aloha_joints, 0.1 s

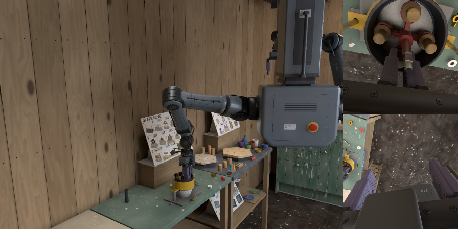R joints 157 -1 -141 69 80 104 -63, 392 5 693, 0 0 -100, 0 -100 0, 94. L joints 58 117 -100 128 -49 -11 -21, 144 521 129, 1 0 -100, 90 -45 0, 14. Torso joints 755. Base. Camera -1389 366 774, 97 15 -18, 15 -99 -2
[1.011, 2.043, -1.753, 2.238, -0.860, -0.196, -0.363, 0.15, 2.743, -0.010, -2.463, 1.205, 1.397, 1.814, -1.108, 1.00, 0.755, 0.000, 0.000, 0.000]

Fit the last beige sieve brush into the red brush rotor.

[1.010, 2.042, -1.754, 2.239, -0.860, -0.197, -0.363, 0.27, 2.743, -0.010, -2.463, 1.205, 1.397, 1.814, -1.109, 1.00, 0.755, 0.000, 0.000, 0.000]
